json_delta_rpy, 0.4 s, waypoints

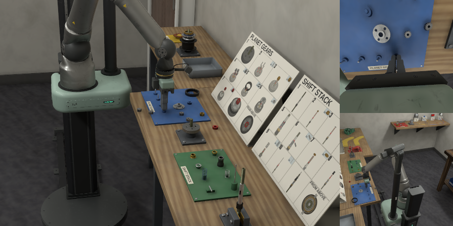R 356 300 27, 0 0 -100, 100 1 0, 3. Base. Camera 2030 -78 865, -87 21 -45, 22 98 3

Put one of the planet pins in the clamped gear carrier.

{"arm": {"position": {"x": 15.3, "y": 5.9, "z": 49.8}, "grip": 0.00}, "base": {"forward": 0.1, "left": -0.2, "turn_left": 0.0}}
